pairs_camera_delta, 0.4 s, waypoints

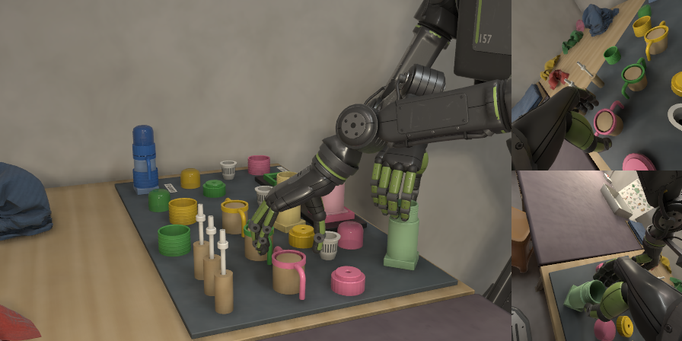R 261 62 1042, -1 96 29, -48 25 -84, 48, tips 15 15 124, 21 78 126, 4 78 126, -12 78 122, -27 79 109. L 56 117 962, 0 96 29, 99 4 -14, 68, tips 15 -6 125, 21 -88 125, 4 -88 125, -12 -89 122, -28 -91 108. Base. Camera 470, -1 -96 -28

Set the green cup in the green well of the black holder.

R: position x=-1 y=+6 z=+2 rotation rx=-0.1 ry=+0.0 rz=+0.0 grip=-22 thumb thumb_x=+0 thumb_y=+1 thumb_z=+0 index index_x=+0 index_y=-9 index_z=+0 middle middle_x=+0 middle_y=-4 middle_z=+0 ring ring_x=+0 ring_y=-8 ring_z=+0 little little_x=+0 little_y=-9 little_z=+0 | L: grip=+1 thumb thumb_x=+0 thumb_y=+0 thumb_z=+0 index index_x=+0 index_y=+1 index_z=+0 middle middle_x=+0 middle_y=+0 middle_z=+0 ring ring_x=+0 ring_y=-1 ring_z=+0 little little_x=+0 little_y=+0 little_z=+0 | base forward=+0 left=+0 turn_left=+0.0
